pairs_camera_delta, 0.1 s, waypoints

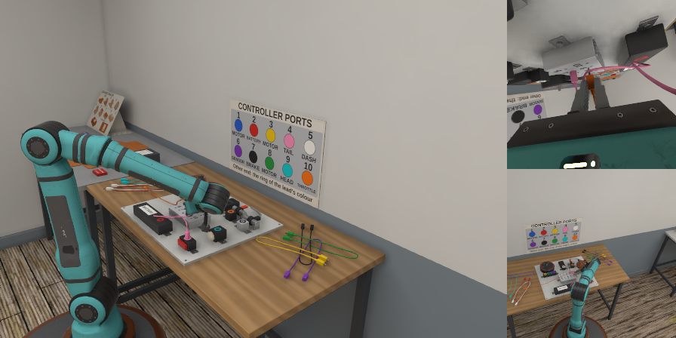R -231 150 1463, -47 23 85, -84 16 -51, 12. Base. Camera 725, 3 -94 -33

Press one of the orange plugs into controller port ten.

position x=+2 y=-59 z=-23 rotation rx=-0.3 ry=+0.0 rz=-0.1 grip=-12 | base forward=+0 left=-1 turn_left=+0.0
